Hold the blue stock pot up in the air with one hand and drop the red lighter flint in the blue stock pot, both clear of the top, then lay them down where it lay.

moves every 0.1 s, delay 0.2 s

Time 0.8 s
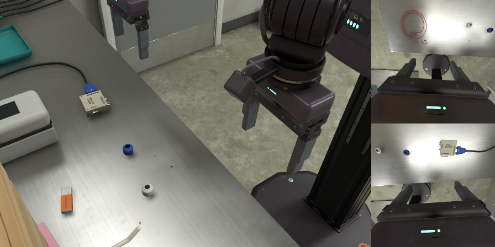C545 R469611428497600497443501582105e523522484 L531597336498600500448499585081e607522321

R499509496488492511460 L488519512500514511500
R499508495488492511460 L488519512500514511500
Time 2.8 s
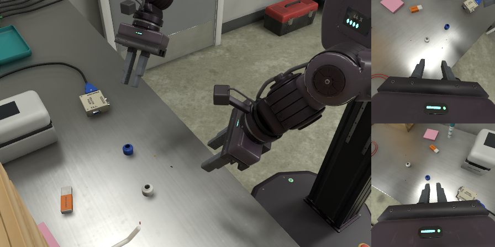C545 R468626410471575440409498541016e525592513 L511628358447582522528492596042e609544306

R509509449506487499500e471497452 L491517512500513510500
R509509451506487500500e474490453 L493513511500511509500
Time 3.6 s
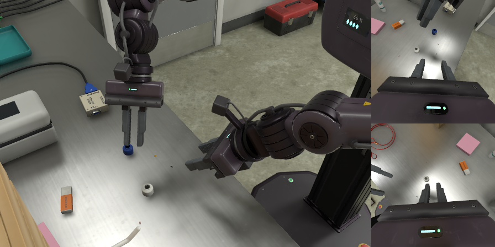C545 R474635369495584447400498505016e506591472 L506637366440571537552500585042e606554304

R508510461507486499500
R507515467505488500500
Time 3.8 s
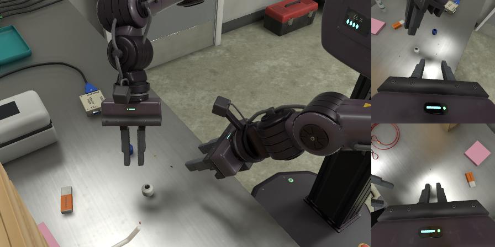C545 R475637358501587450400498494016e504588459 L506638365439570537552500585042e606554304

R505523472
R503527482
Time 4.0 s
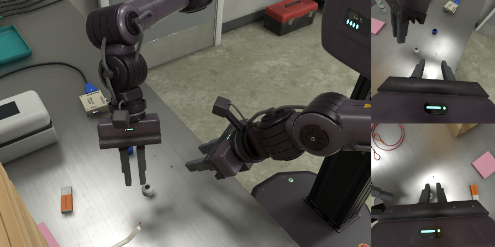C545 R477640349507589455401500483016e506584445 L506638365439570537552500585042e606554304

R502523493
R501516500
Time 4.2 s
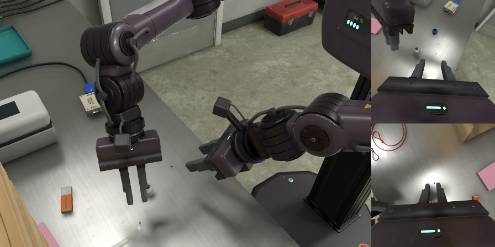C545 R478645342510590458402500478016e509583435 L506638365439570537552500585042e606554304

hold
R501500502 L501499501
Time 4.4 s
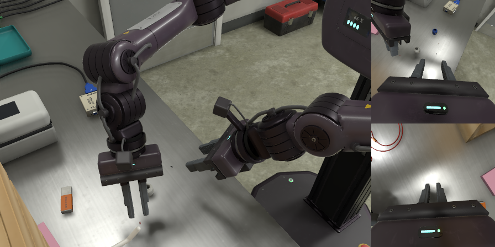C545 R478650340509590458402500478016e510585433 L506637365439570537552500585042e606554304

R501499502500500500500
hold
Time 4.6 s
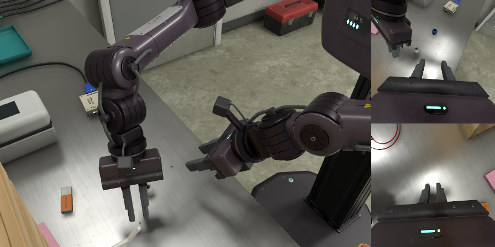C545 R478652340509590457402500479016e511586433 L506637365439570537552500585042e606554304

hold
hold
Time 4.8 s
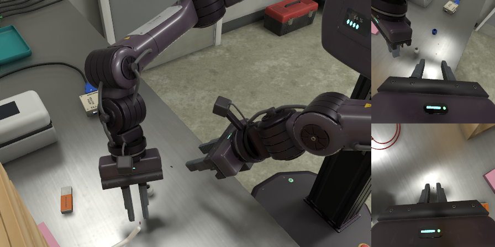C545 R478652340509590457402500479016e511586433 L506637365439570537552500585042e606554304

hold
R503498503 L501499502
hold
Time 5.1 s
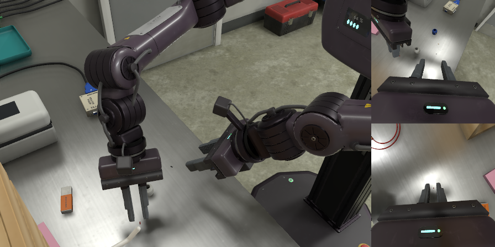C545 R478652340509590457402500478016e511585432 L506637365439570537552500585042e606554304

hold
hold
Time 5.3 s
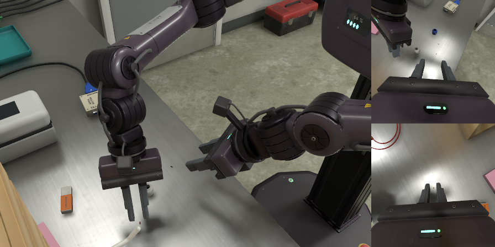C545 R478652340509590457402500478016e510586433 L506637365439570537552500585042e606554304

R502499501
hold
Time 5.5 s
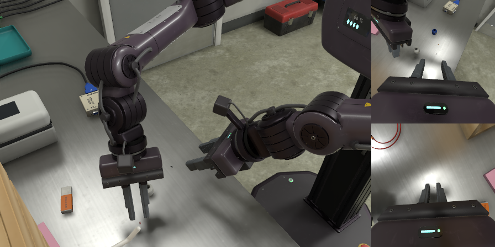C545 R478652340509590457402500479016e510586433 L506637366439570537552500585042e606554304

R502506500
R501515499
R501517499
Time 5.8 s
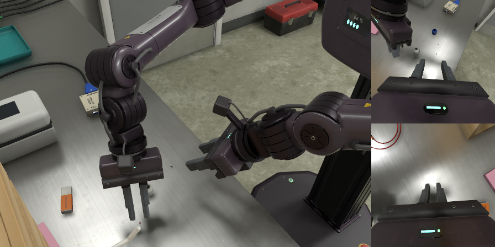C545 R478652340509590457402500479016e510586433 L506637366439570537552500585042e606554304

R501512500
R501507501499500500500
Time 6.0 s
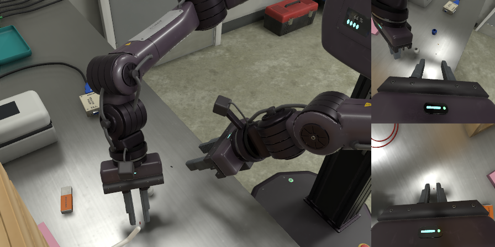C545 R478657340509590458402500479016e511587432 L506637366439570537552500585042e606554304

R501505502
R502503502
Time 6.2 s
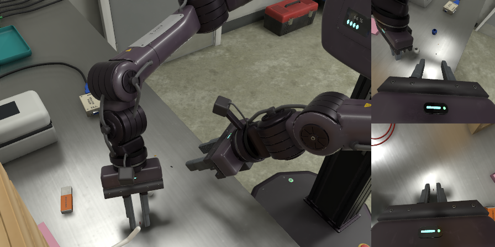C545 R478659339509590457402500479016e512588431 L506637365439570537552500585042e606554304

hold
hold
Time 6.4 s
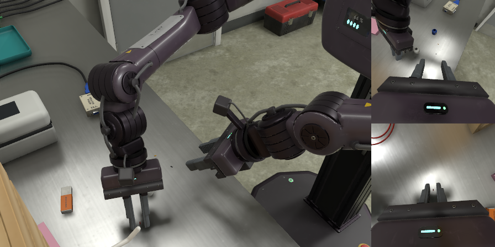C545 R478660339509590456402500478016e512588431 L506637366439570537552500585042e606554304

R502503502501500500484
hold
hold
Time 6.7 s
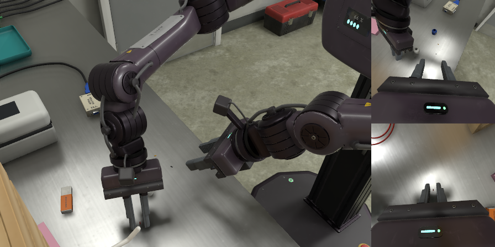C545 R478660339509590456402500478016e512588431 L506637366439570537552500585042e606554304

hold
hold
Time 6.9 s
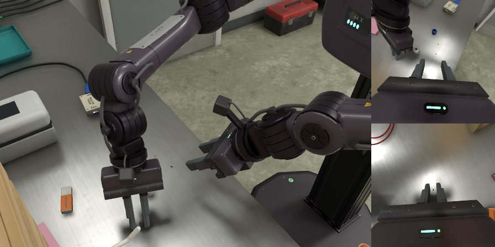C545 R478660339509590457402500478016e512588431 L506637366439570537552500585042e606554304

hold
hold
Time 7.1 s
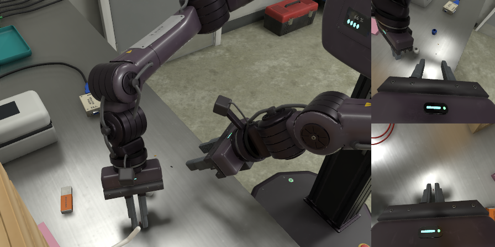C545 R478660339509590457402500478002e512588430 L506637366439570537552500585042e606554304

hold
R501491503
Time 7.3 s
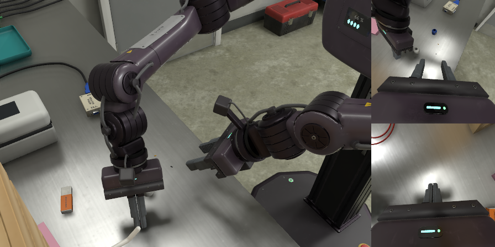C545 R478660339510590457402500478001e512588430 L506637366439570537552500585042e606554304

R500479506500500500500 L499500502
R497472517497497499500 L491502507
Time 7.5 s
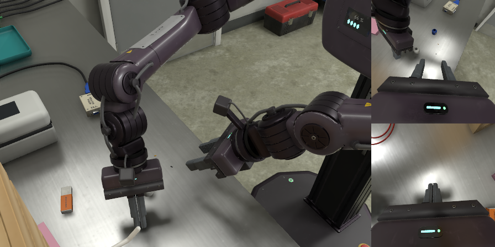C545 R478659340510590457402500478001e512588430 L506637366439570537552500585042e606554304

R495474530495494497500 L481506514
R492478539494492497500e485491536 L474509519e469507517
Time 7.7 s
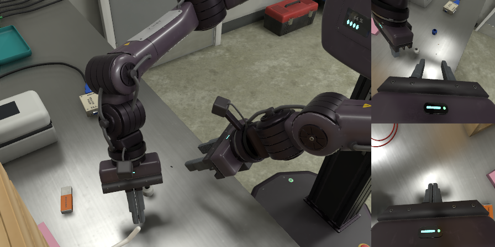C545 R478654341510590457403500478001e511587432 L505638366439570537552500585042e605554304

R491479542493491497500e485485538 L472510519500501499500
R491479543493491497500e488484536 L472510518
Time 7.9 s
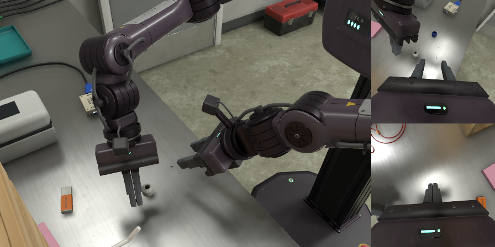C545 R476649348514587454404501473001e508587440 L500640369439570537552500585042e601556306

R492480542493491497500e492482533 L472510518
R492480542494491496500e495479527 L472510518
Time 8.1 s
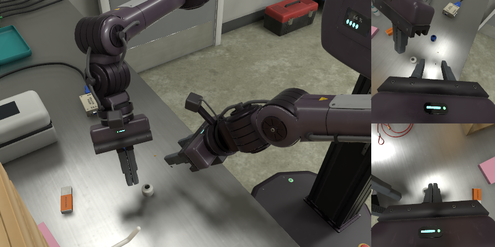C545 R473644358519585450406501466001e505584450 L493642374440571538553500585042e594557311

R492479542494491496500e497478523 L472510518
R492480541494491497500e499479519 L472510517
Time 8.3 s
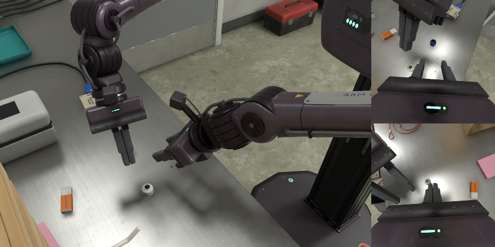C545 R471640367524581447409501460001e503580459 L487645378441571538553499585042e588559316

R492480541494491497500e500476514 L473508516
R493481539494491497500e500475509 L479507514
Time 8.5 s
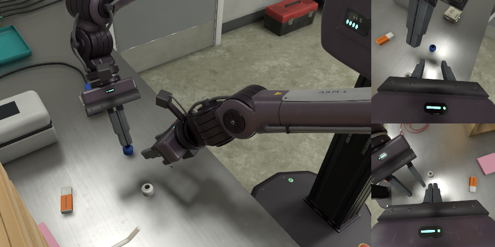C545 R469636377530578446412502453001e502575466 L480647382441571538553499585042e582562321

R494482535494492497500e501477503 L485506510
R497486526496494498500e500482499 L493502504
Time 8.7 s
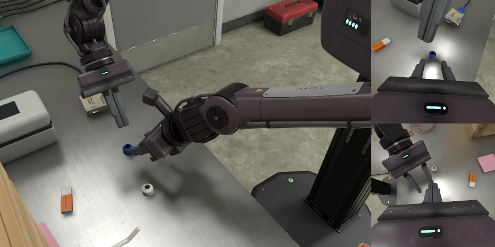C545 R467632386536575444415501447001e502570471 L474649386441571538553499585042e577565327

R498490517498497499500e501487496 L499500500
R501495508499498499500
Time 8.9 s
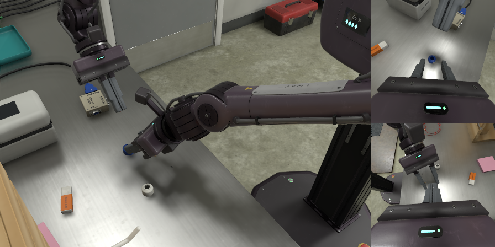C545 R465628393540571443418500443001e503565473 L471650388441571538553499585042e575568331

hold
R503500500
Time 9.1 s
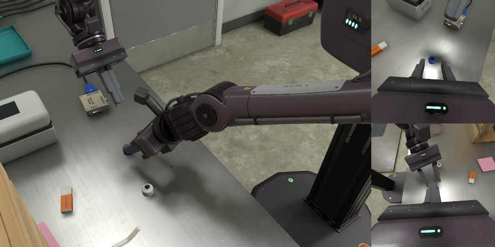C545 R464626396542570442419500441000e503562474 L470651388440571538553500585042e574568331

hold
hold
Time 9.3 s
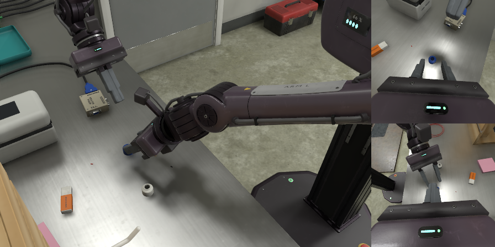C545 R465626396542570443420500441000e503561474 L471651388440571538553500585042e574568331

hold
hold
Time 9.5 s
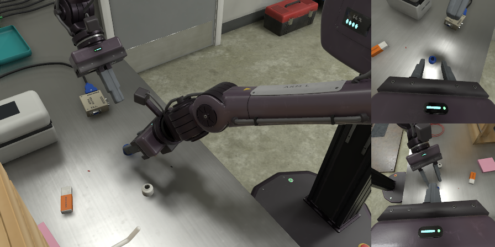C545 R465626396542570443420500441000e503561474 L470651388440571537553500585042e574568331

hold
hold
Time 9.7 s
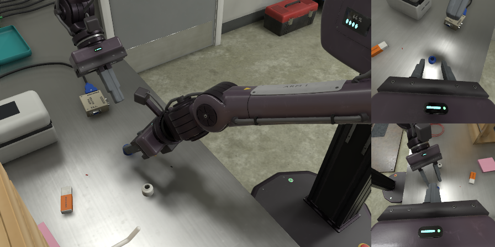C545 R465626396542570443420500441000e503561474 L470651388440571537553500585042e574568331

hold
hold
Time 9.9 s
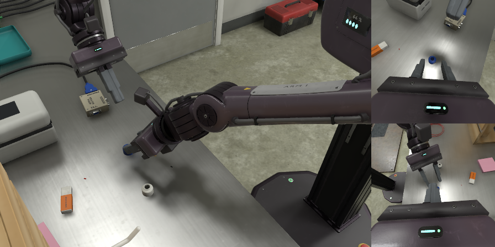C545 R465626396542570443420500441000e503561474 L470651388440571537553500585042e574568331

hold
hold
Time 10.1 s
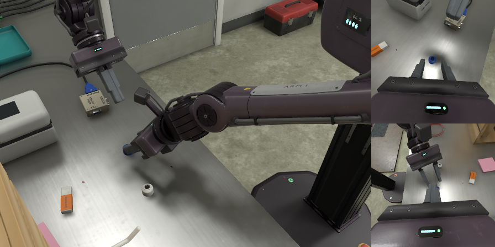C545 R465626396542570443420500441000e503562474 L470651388440571537553500585042e574568331

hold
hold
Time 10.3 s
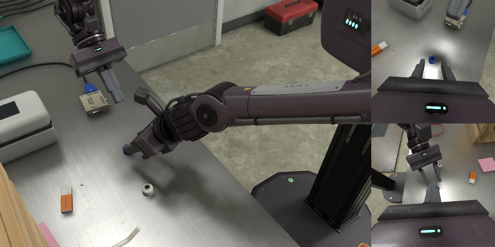C545 R465626396542570443420500441000e503562474 L470651388440571537553500585042e574568331

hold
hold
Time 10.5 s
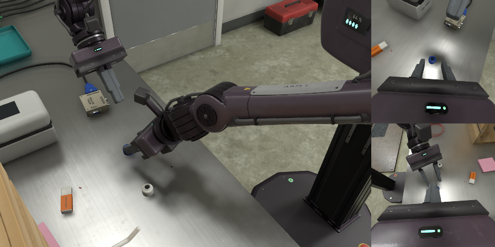C545 R465626396542570443420500441000e503562474 L470651388440571537553500585042e574568331

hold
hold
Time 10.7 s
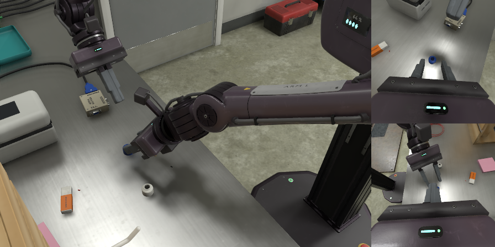C545 R465626396542570443420500441000e503562474 L470651388440571537553500585042e574568331

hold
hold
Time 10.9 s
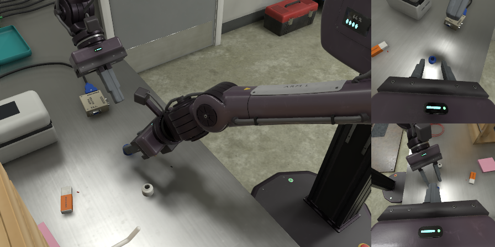C545 R465626396542570443420500441000e503562474 L470651388440571537553500585042e574568331

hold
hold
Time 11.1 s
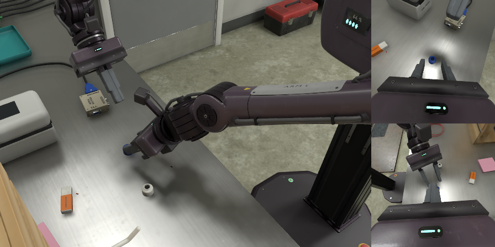C545 R465626396542570443420500441000e503562474 L470651388440571537553500585042e574568331

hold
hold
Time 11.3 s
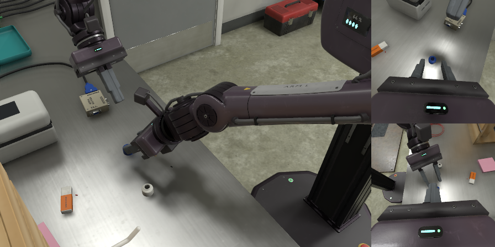C545 R465626396542570443420500441000e503562474 L470651388440571537553500585042e574568331

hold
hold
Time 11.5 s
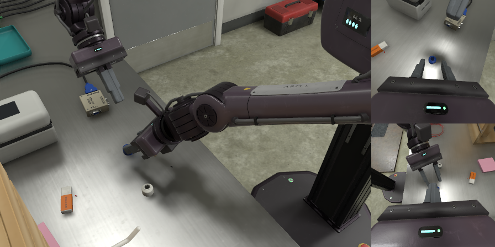C545 R465626396542570443420500441000e503562474 L470651388440571537553500585042e574568331

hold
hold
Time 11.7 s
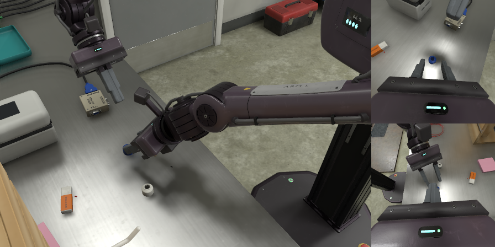C545 R465626396542570443420500441000e503562474 L470651388440571537553500585042e574568331

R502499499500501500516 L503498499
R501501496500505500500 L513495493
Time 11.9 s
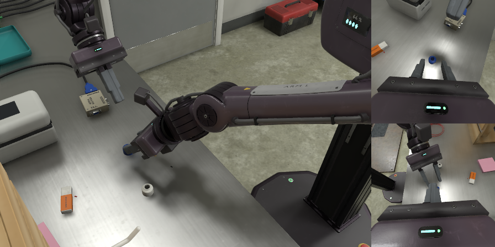C545 R465626396542570443420500441000e503562474 L470651388440571537553500585042e574568331

R499503492501510500500 L523491486
R498505488501514500500 L533488481
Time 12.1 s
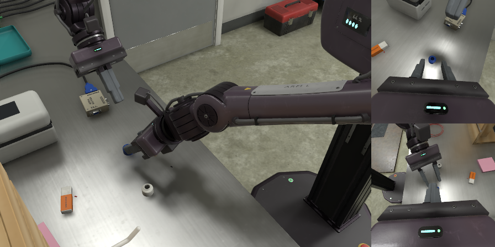C545 R464626396542570442419500442000e503562474 L471650387440571537553500585042e574568331

R497506486501517500500 L540486477e527483470
R496506486501519500500 L542485476e530483471
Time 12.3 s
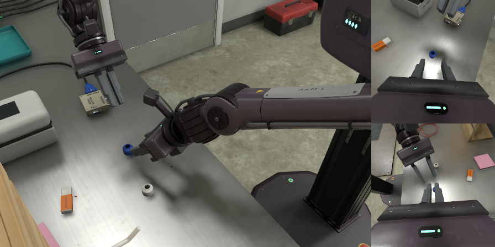C545 R463628394536571439414501449015e503564477 L477648384440571537553500585042e578566326

R494506486501519500500 L542485476e534484472
R494506486501519500500 L541486477e535486475
